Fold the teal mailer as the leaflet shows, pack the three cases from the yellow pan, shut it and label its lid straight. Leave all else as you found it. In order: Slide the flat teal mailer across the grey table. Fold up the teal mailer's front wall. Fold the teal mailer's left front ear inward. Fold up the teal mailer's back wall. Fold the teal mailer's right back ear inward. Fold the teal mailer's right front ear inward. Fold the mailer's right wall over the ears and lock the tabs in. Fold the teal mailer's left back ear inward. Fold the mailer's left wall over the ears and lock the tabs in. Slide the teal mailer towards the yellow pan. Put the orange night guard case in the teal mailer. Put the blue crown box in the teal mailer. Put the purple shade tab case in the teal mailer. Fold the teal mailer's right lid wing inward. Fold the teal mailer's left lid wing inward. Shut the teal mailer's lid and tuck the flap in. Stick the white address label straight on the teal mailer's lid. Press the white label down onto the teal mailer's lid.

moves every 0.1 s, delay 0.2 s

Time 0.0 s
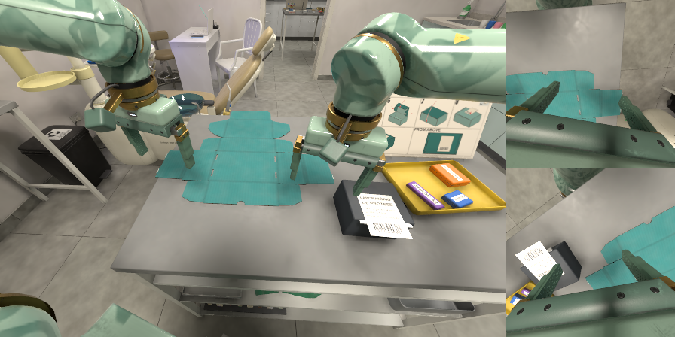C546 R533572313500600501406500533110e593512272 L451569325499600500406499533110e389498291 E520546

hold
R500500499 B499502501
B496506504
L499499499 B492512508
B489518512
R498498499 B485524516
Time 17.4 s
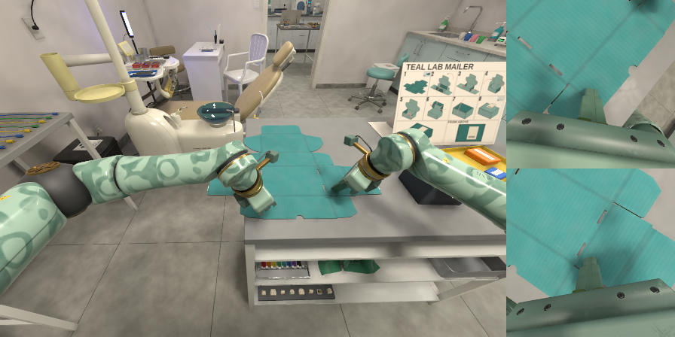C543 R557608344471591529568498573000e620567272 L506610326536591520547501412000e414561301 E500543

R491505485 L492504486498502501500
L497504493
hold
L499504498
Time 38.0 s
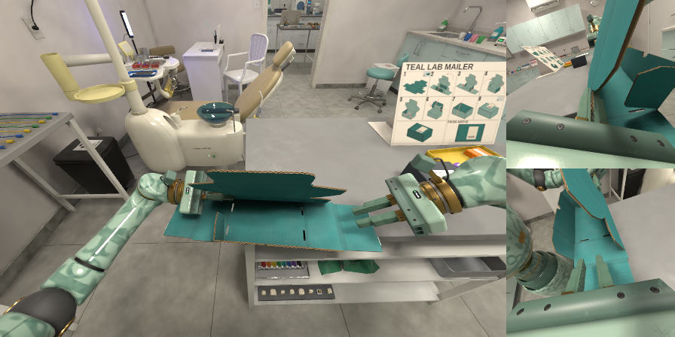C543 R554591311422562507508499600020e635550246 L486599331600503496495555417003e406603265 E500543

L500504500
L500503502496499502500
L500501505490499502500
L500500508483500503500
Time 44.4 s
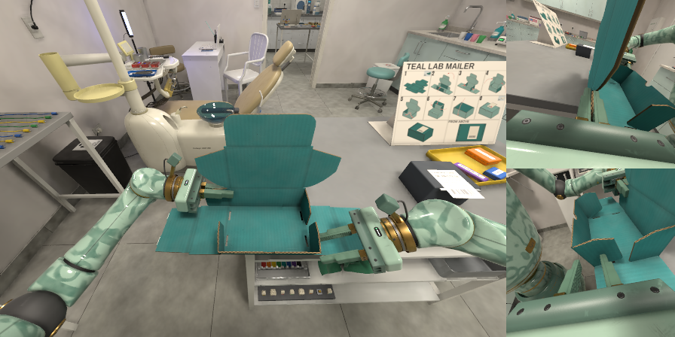C543 R530600298412548500498497600022e631562250 L485596331599512500500500400003e403601265 E500543

R488501496500500500497 L502500499500499500500
R497501499500500500522
R505500500498500500500
R513499501497500500531
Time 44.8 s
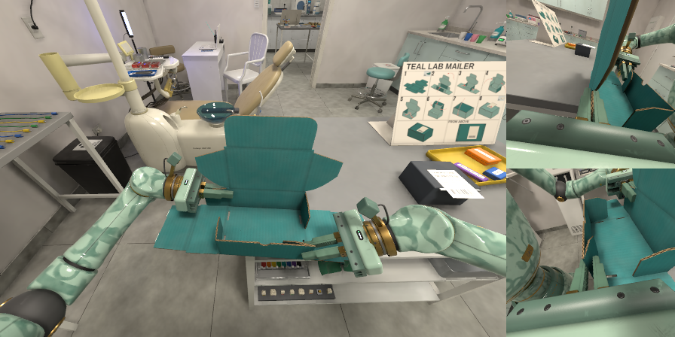C543 R523600296412547500498496600010e630565253 L486596331599512500500500400003e403601265 E500543

R521499502497500500500
R526499501499500499503
R523499501 L500499500
R517499501500500500500
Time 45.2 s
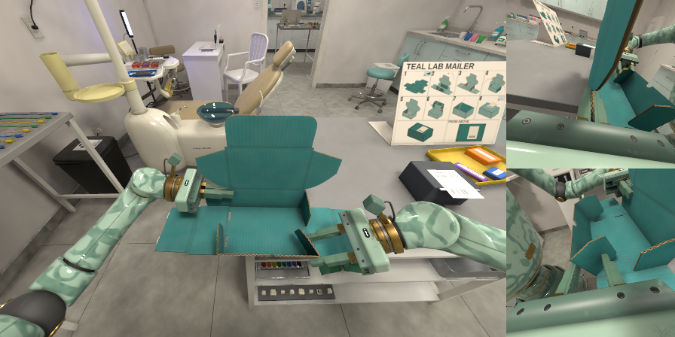C543 R530600297412547499499500600044e632560249 L486596331599512501501499400003e404601265 E500543

R509500500
R503500500
hold
hold
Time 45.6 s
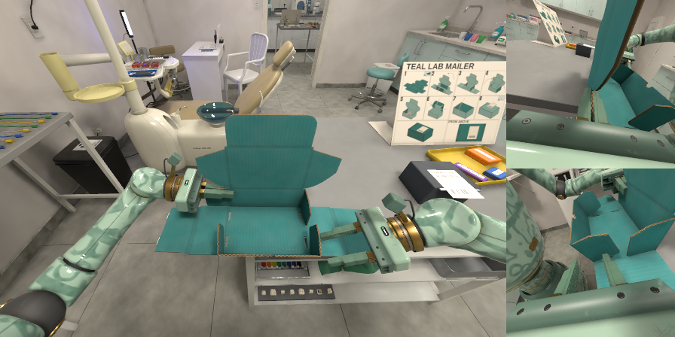C543 R536600297412547499499500600044e634558246 L486596331599512501501499400002e403601265 E500543

hold
hold
R501500499
hold
hold
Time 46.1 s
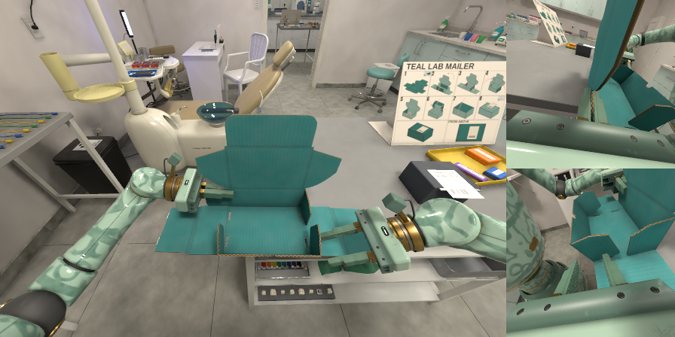C543 R536600297412547499499500600044e634558246 L486596331599512501501499400002e403601265 E500543

R500500500
hold
R501500498500500500497 L500500500
R509500488500500498500 L500500502497500500500
R519501477500500495500 L500500504494499500500
R529510475500500495500 L500500504493499500500
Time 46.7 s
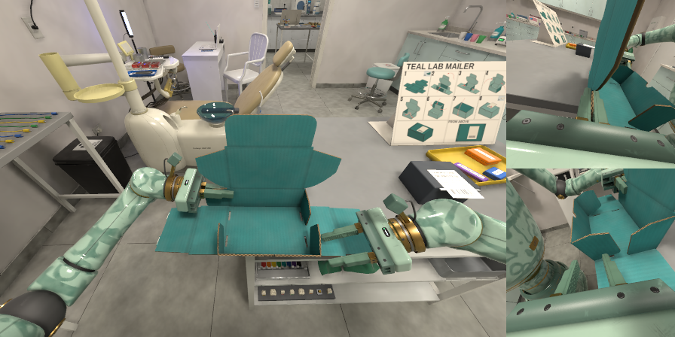C543 R538600295412548499499500600041e634556244 L486596331599512500501497400002e404601265 E500543

R536520479500500496505 L500500503494499499500
R541528487 L500500502496499499500
R541532493500499499504
R537531497 L500500500500500500500
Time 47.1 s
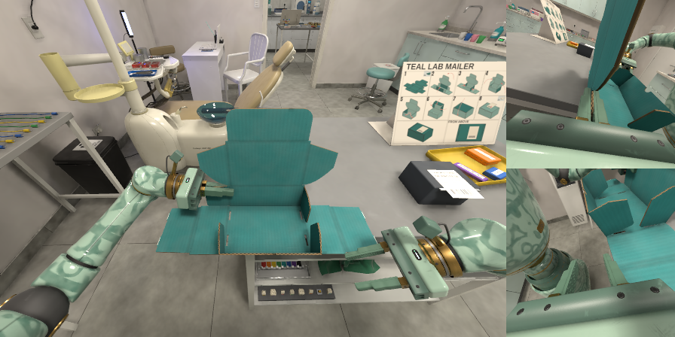C543 R553608287415553500499500600046e637544236 L486596333599511501502489401002e404600266 E500543

R531526499500500500527
R521516507
R512506513500500500525
R506489510
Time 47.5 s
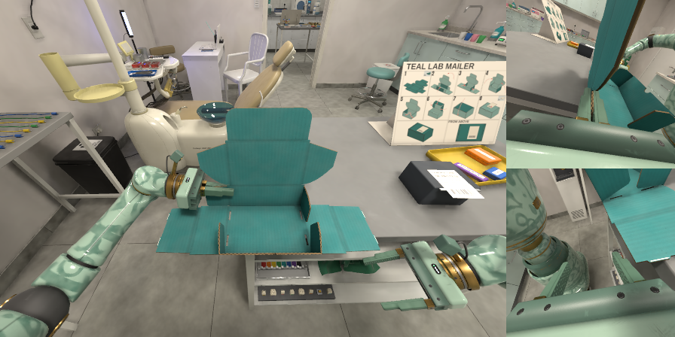C543 R566619288415553499499500600077e637545236 L486596333599512500502488401002e404600266 E500543

R502474503501500500507
R497464503504500500500
R491461507507500502500
R485463512512499505500
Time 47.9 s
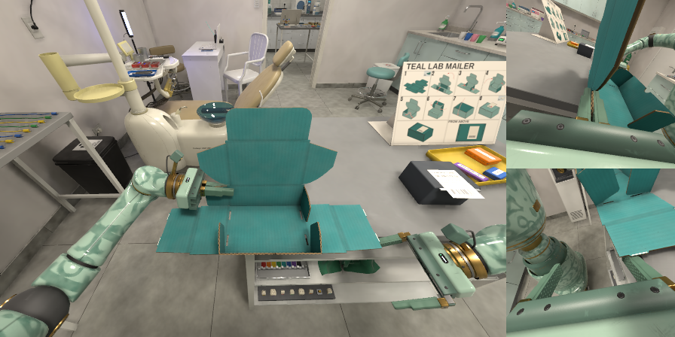C543 R567610291415553501499497600109e637541235 L486596333599511501502489401002e404600266 E500543

R481467515516498507500
R476475513519498508500
R471481511521498510500
R465485508522496511500
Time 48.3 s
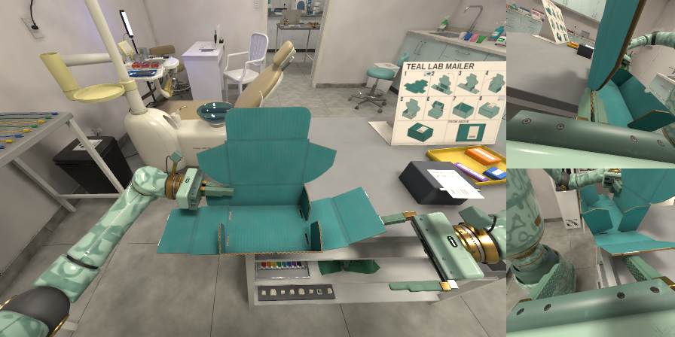C543 R559596296411544509498476597109e637538233 L486596333599511500502488401002e404601266 E500543

R462487505521495511500
R460490503518495510500
R460492503514495509500
R463491502508496507500
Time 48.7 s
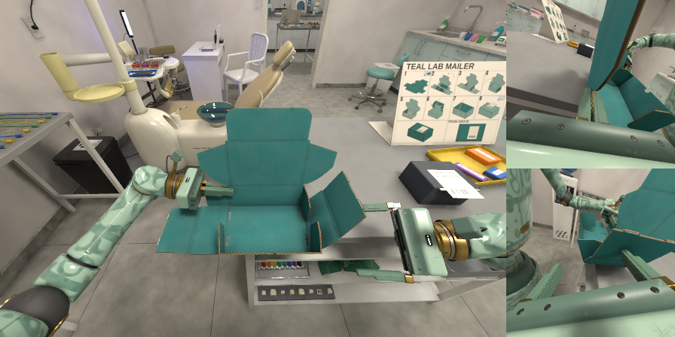C543 R544590299404525514499447585109e637547238 L486596333599512500502489401002e404600266 E500543

R468491501502497504495
R471495502 L500499499502500501500
R475500505499500500491e492515519 L500499498504500501500
R480502510498500500500 L500500497505500500500
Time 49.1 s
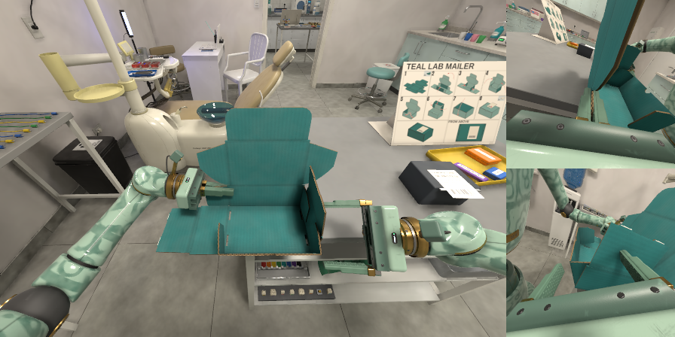C543 R529587300402517511499442581103e634558246 L486596333599511500502489401002e404600266 E500543

R484503514497500500488 L501500496506500500500
R485505515495500500500 L502499496506500500500
R483506513493500500491 L502499496506500500500
R483509509491501498500 L501499497505500499500
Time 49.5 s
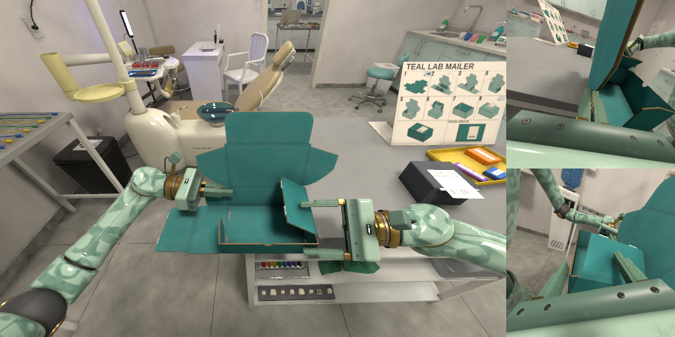C543 R521589305402517510499445584083e630564254 L485596332599512502502497400002e404601265 E500543

R484511505490502496500 L501499497503500499500
R486514503490504491500
R490515503491506487500
R495514503491507485500
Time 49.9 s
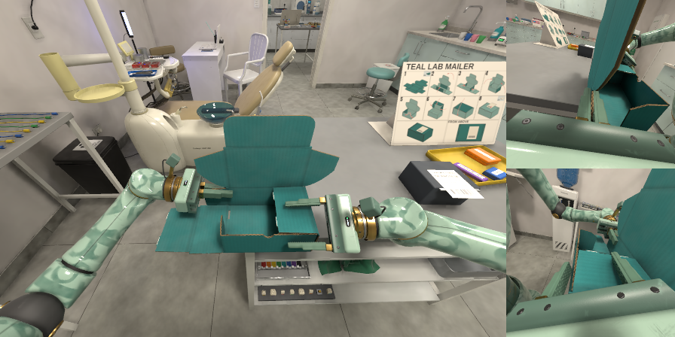C543 R515592308403523509498456590074e627566260 L485596332599512503503502400003e403601264 E500543

R500509503491506485500e496460525
R503508503491506485500
R504508502491505485496
R504508501490504484500
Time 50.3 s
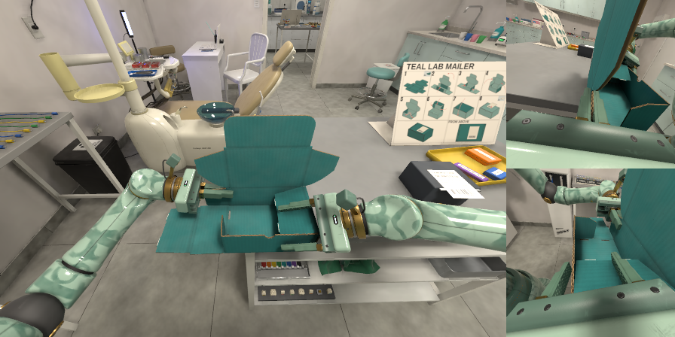C543 R513597308413547512498470596074e624549272 L485596331599512503503502400003e403601264 E500543

R504508501490504484496
R504508501490503484500
R504508500490503484497
R505509499491502483500
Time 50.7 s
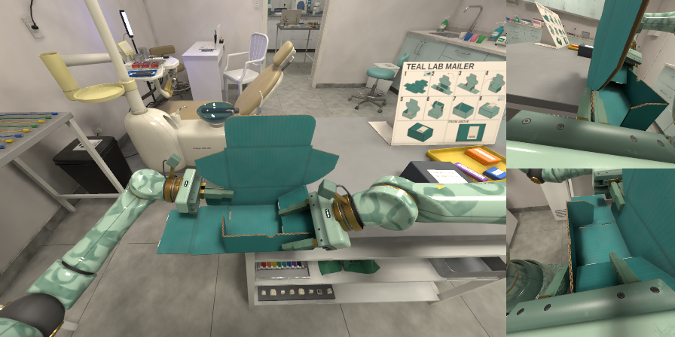C543 R515600309426567509498485599067e619539280 L486596331599512503503502400003e403601264 E500543

R507509499492501483500e482480517
R507506499492501483500
R506504499492501483507
R506501499491499484500
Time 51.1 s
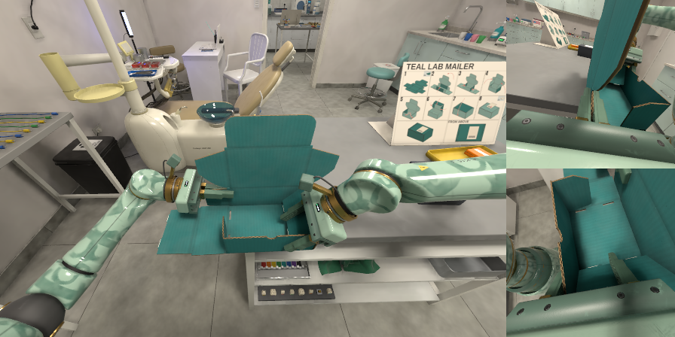C543 R517604308445584501498498600065e611531287 L486596331599512503503502400003e403601264 E500543

R506498498490499484500
R506498497490499484500
R507499496491498483495
R509501495493497483500
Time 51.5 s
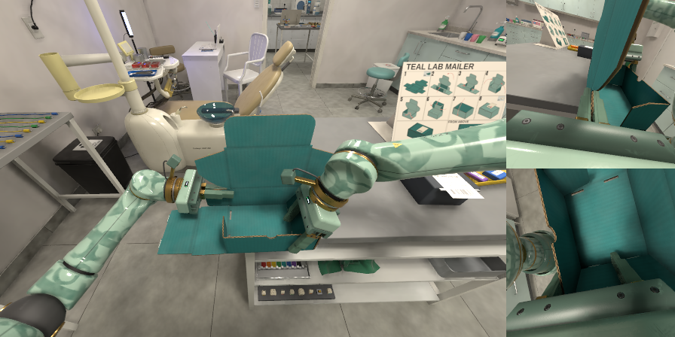C543 R520604308467594488498513599072e601524294 L486596331599511503503502400003e404602264 E500543

R510502495494497483491
R509502496494497484500
R510502497495497486496
R513500499496497487500
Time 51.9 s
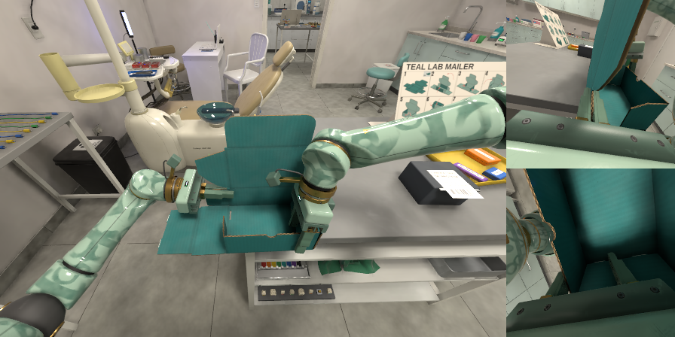C543 R523605306491597477499523597063e590519298 L486596331599512503503502400003e403601264 E500543

R516499500496496486497
R516499499497497487500
R513499499498498490500
R509500499499499494500 L498500499501502501500
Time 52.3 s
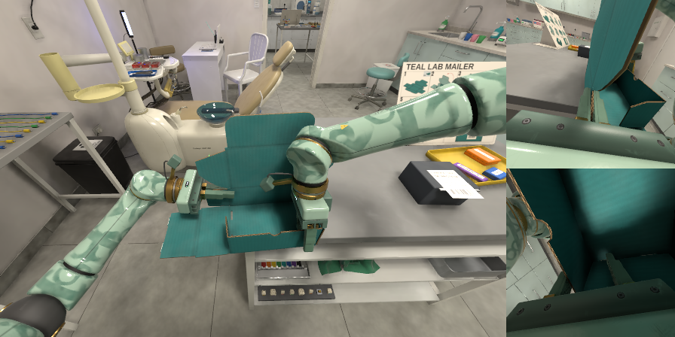C543 R529604306511595472498528596056e582516300 L486596331599511504503502400003e404602263 E500543

R504501499499500497500
L497500500
hold
hold
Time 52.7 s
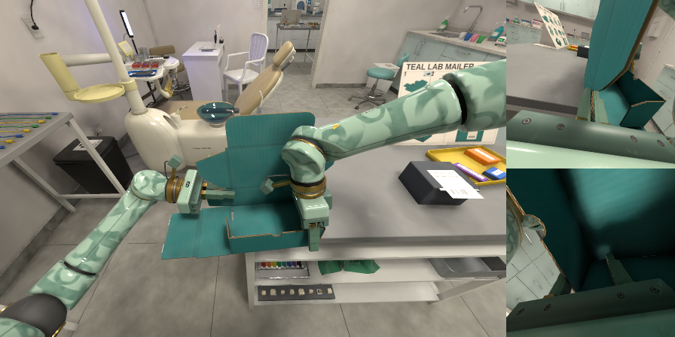C543 R530604306516594471498529596056e580515301 L487596331599511503503502400003e404602264 E500543

R503500501499500499495
R504500503497500500490
R504500503496501500500
R504501503497501499500
R503501501498501499500
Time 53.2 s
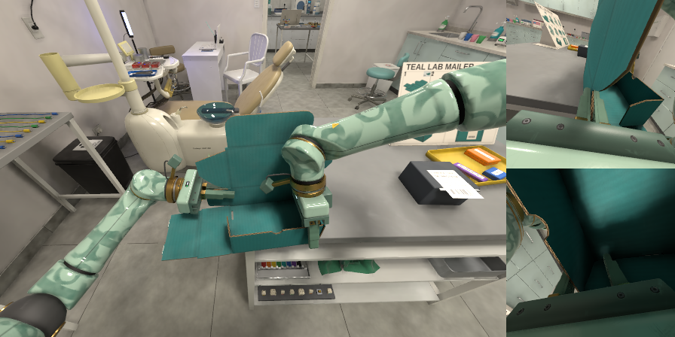C543 R531604307516594469498532595047e580516301 L486596331599511503503502400004e404602264 E500543

hold
hold
R502500500495502500500
R502499500492502502497
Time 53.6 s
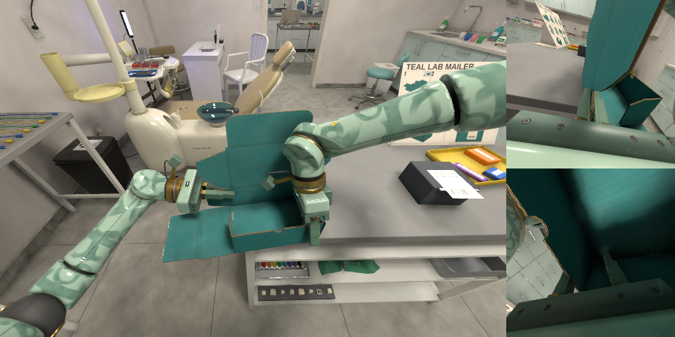C543 R531604307516593467498533594048e580516301 L486596331599512503503502400004e404602264 E500543

R501499500490502503500
R500498499489503503500
R500500499490503502500
R501504500492502502500
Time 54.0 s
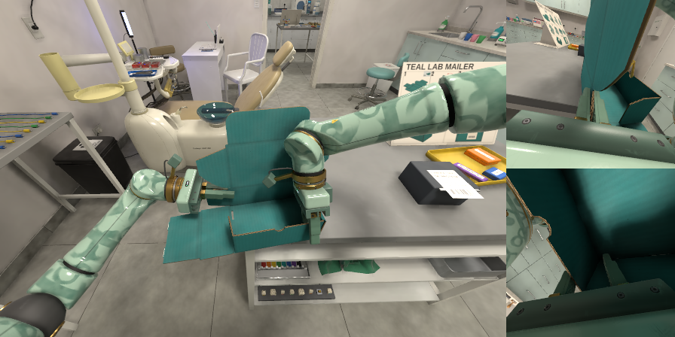C543 R531603308513589457498543590045e580519302 L486596332599512504504502400005e404602264 E500543

R502509500
R502514500
R503517500
R503518499
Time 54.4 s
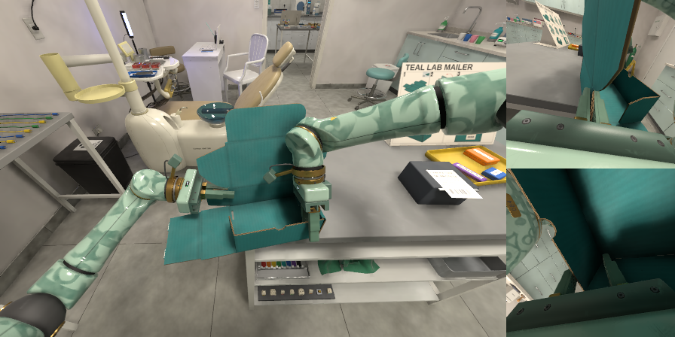C543 R531603308511588453498547588045e580520303 L486596332599512504504502400005e404602264 E500543

R503518498
hold
hold
hold
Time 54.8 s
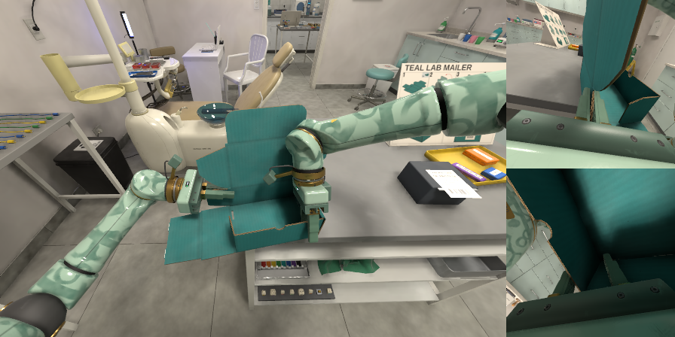C543 R531604309511589457498544590048e581520303 L486597332599512504504502400005e404602265 E500543

R505514498490501497507
R507512498491502494500
R508510499492502493500e493512505
R509508499492502492500e491513506
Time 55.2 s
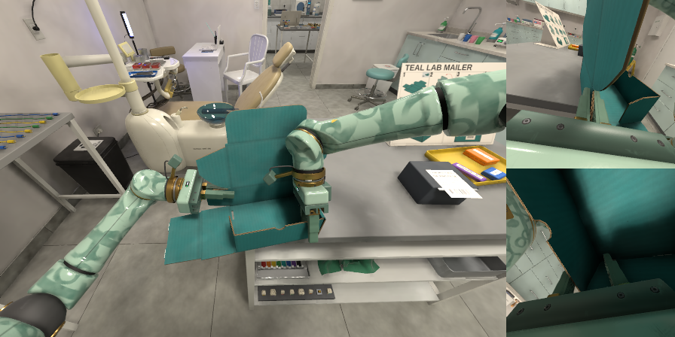C543 R531604309512589457499544590048e580520303 L486597332599512504504502400005e404602265 E500543

R509508498492502493500
hold
hold
R507508498493503496500
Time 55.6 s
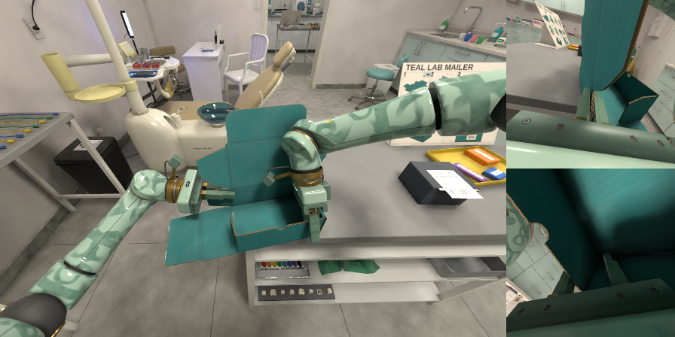C543 R532604309517589457501544590048e579520303 L486596332599512504503502400005e404602264 E500543

R507508498493503494500
R508508498494503493500
R507509497494503494500
R507509497494503494500
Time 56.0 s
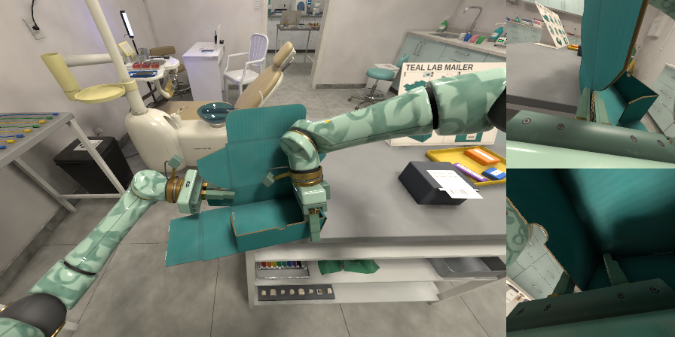C543 R533603309520588457503544590048e577520304 L486597332599512503503502400005e404602264 E500543

hold
hold
hold
R507511497
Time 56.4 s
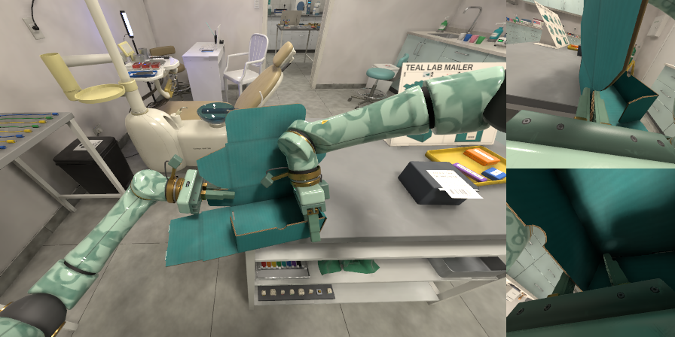C543 R533604309521588457504544590048e577520304 L486597332599512503503502400005e404602264 E500543

R507513497
R507515497
R507516497
hold
R508517497494502496500
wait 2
R507516497491502496500
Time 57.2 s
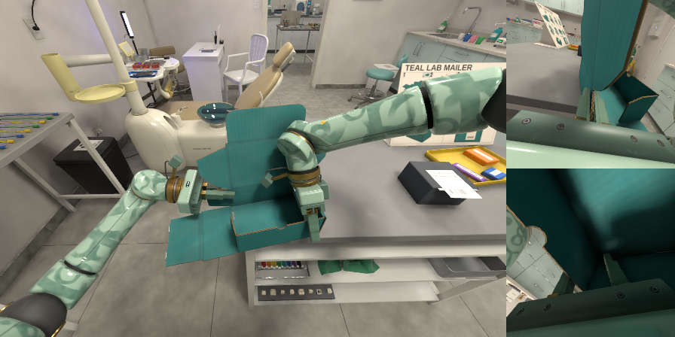C543 R533604310522588457504543590048e577520304 L486597332599512504503502400005e404602265 E500543

R507515496488502495500
R507515496486502495500
R507514495484502494500e488522508
hold
hold
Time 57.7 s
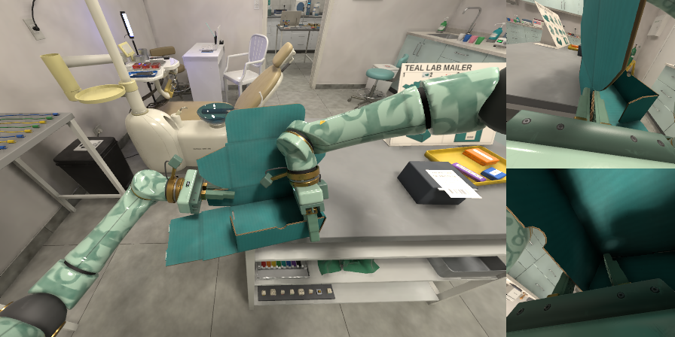C543 R532604310522587456505544590049e576521305 L486597332599512504504502400005e404602265 E500543

hold
R506515495484501495510
R506514494483501495504
hold
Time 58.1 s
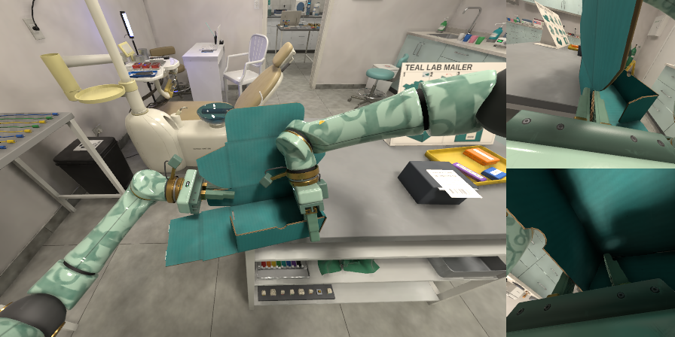C543 R532603309522586455506545589049e576521305 L486596332599512504504502400005e404602265 E500543

R500500502500500501500 L500502503500500500500
hold
hold
hold
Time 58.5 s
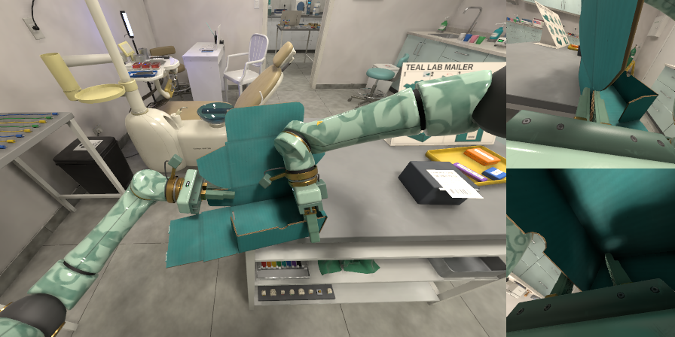C543 R532602309522588458506542591053e576520303 L486596332599511505505501400005e404602263 E500543

hold
hold
R500500498501500504496
R499500497505499509490
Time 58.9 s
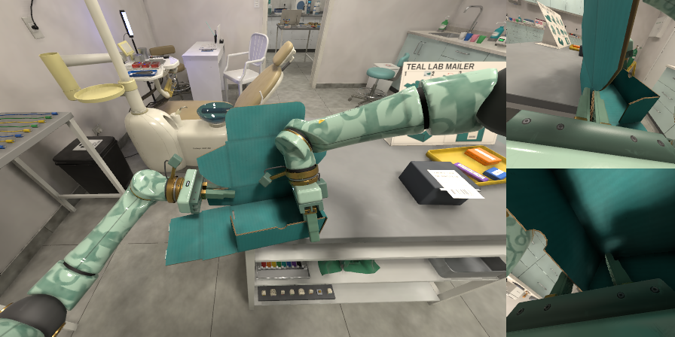C543 R532603309522586455506545589054e576520304 L486596332599512505505501400005e404602263 E500543

R498499496508498514500
R496498495511498518494
R495497494512498520500
R494496494512497520494
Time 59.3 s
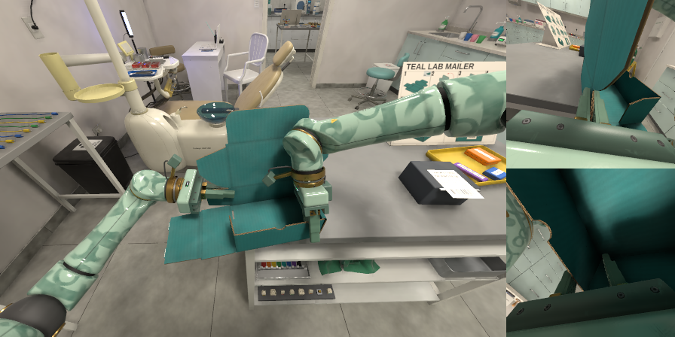C543 R531602307510592463497537593038e588520300 L486596332599511505505502400004e404602263 E500543

R494496495511498521500 L499501499
R492497496510500522494
R490498497507502523500
R488499499505503524495
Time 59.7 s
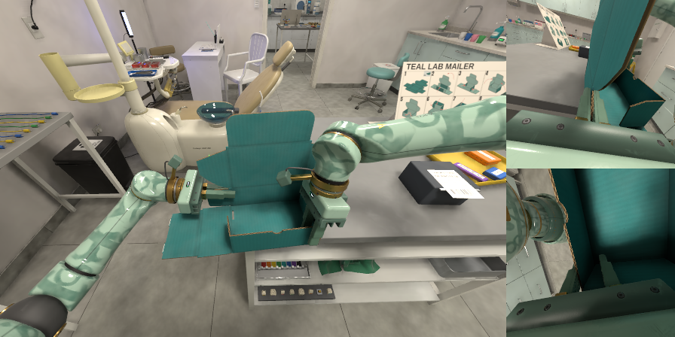C543 R529601305482596479485519597027e604525292 L487596332599511505504502400003e404602263 E500543

R488499500504503523500
R489499500503502521500
R491499500502501516500
R494500501502501511478
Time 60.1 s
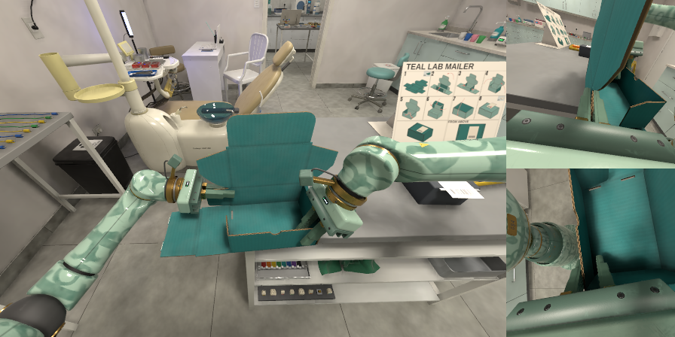C543 R524601305451586486484506598022e616535283 L486596332599512505505502400003e404602263 E500543

R496500501501501506500
hold
hold
L501501498500502500517
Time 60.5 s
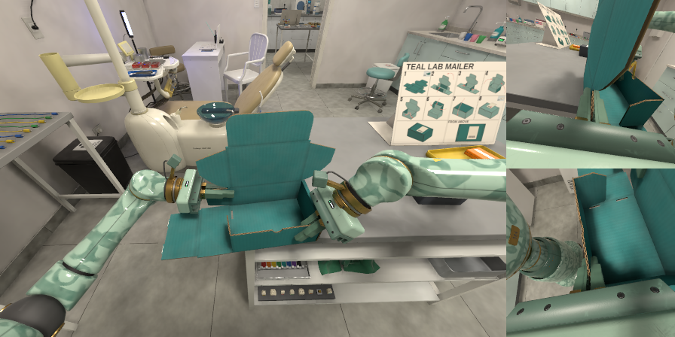C543 R522601305440579490485502599003e618538281 L486596332599512505505502400003e404602263 E500543

hold
L501501499
hold
R501500499499500501500 L502500501
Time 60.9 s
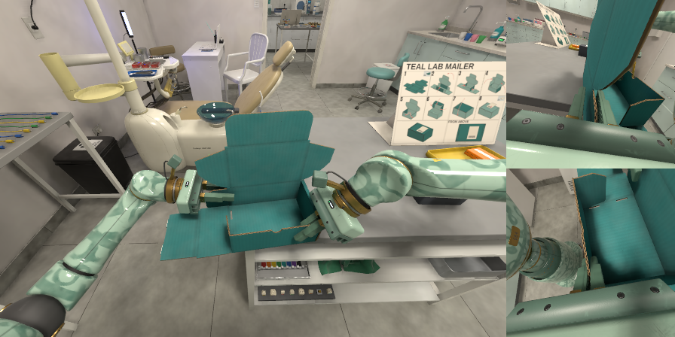C543 R522601305440579489485502599003e618538281 L486597331599512504504502400020e404602264 E500543

R507501503499502501500 L511500507500503500500
R515501507499505500500 L521499514500505500500
R522501511499508500500e510498486 L528499519500507500500
R525501512499509500500 L531500520500508500500
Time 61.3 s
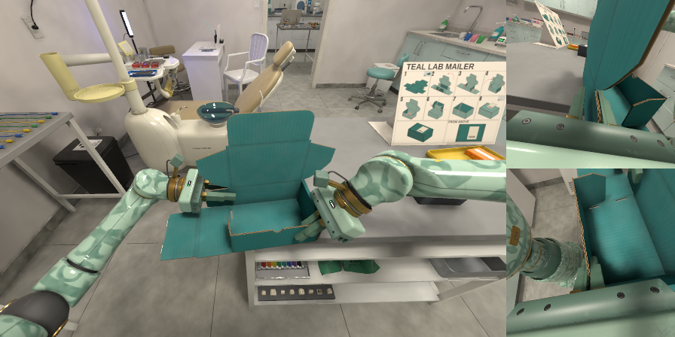C543 R524601306439579490486502599003e621539278 L490597334599511501500502400020e408600269 E500543

R521501510499508500500 L528500518500507501500
R516501508499506500500 L522499515500505501500
R509501504 L511499508
hold
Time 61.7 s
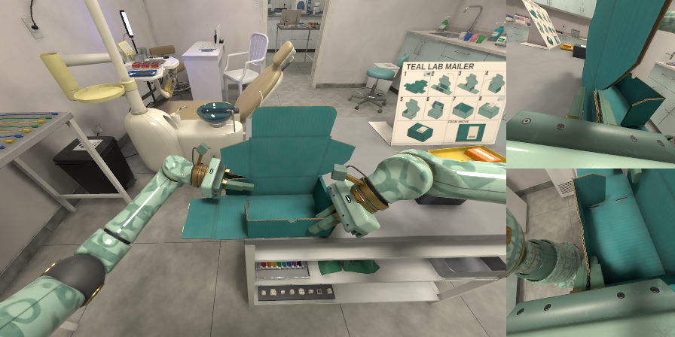C543 R533601311439579497498502600003e625538272 L501597342599512490489502401020e419594282 E500543

L500500500
L500500500
L498500500
L485501500500498503500
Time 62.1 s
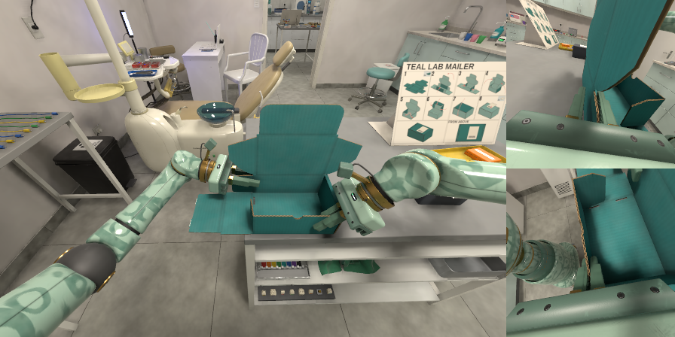C543 R535601312439579498499502600003e625538272 L503597343599512489488501401020e420594283 E500543

L470502501500496507500
L457503502500494510500
L452502502500494511500
L457502501500495509500
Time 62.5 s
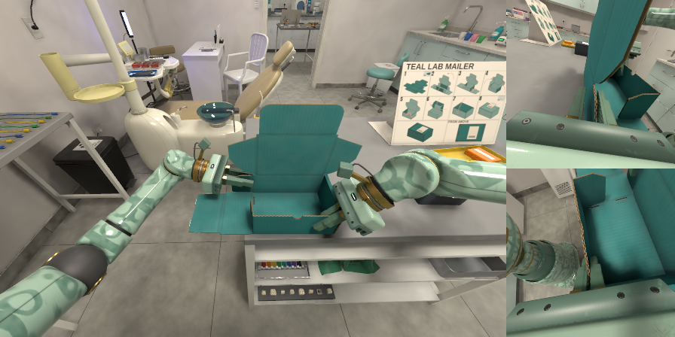C543 R535601312439579498499502600003e625538272 L495597344598519493492501400020e411593280 E500543

L469502502500496508491e481494493
L483503506500498510500
L494504511500499512493
L500504513500500514500
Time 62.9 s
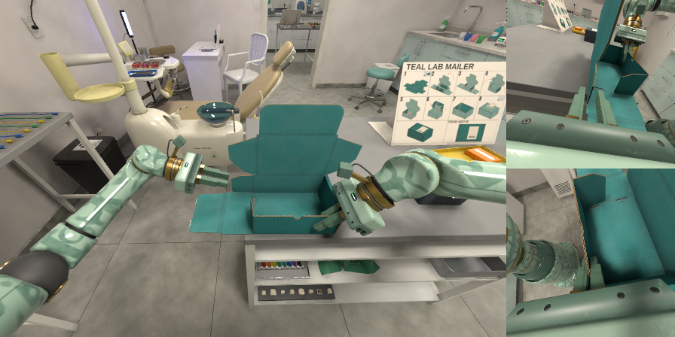C543 R535601312439579498499502600003e625538272 L478599345595532500500500400011e401589278 E500543

L501505513500500514495
L507504509501500510500
L515504503
L520505495500500500500
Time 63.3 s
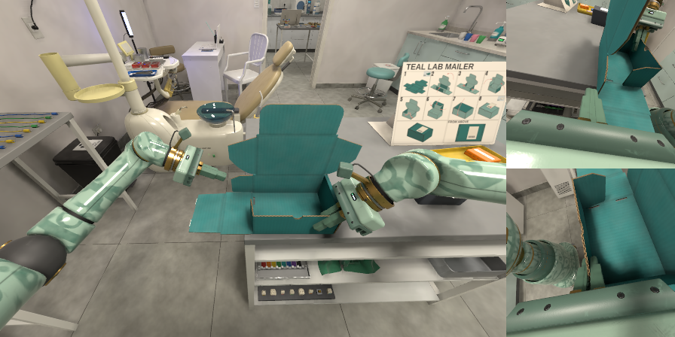C543 R534601312439579498499502600003e625538272 L478601350587550500500500400000e403583284 E500543

L521506488500500498500
L517506478500500497500
L513506470500500497500
L516507469500500498500
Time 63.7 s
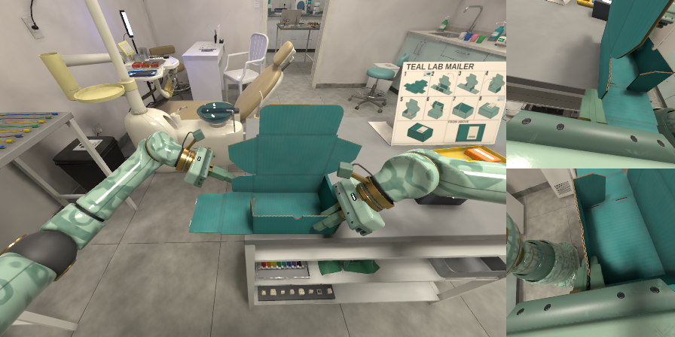C543 R534601312439579498499502600003e625538272 L485603348586550500500500400000e405585284 E500543

L523507473
L529506483500499499500
L532505492500496500500e518513498
L529504503500493500500e520512500
